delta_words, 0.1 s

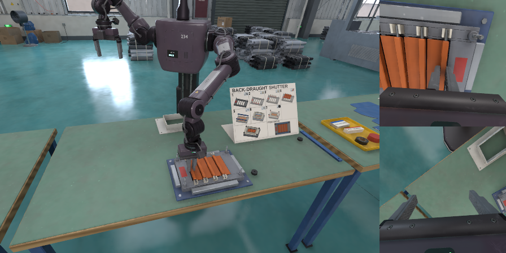R -393 237 1015, 0 100 0, 97 0 -26, 110. L 24 604 613, 0 100 0, -97 -1 -26, 11. Base. Camera 1449, 2 54 84, 100 -3 0

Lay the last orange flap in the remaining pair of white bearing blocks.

R right 0 tipaway 0 L right 0 tipaway 0 open 22 B500500500
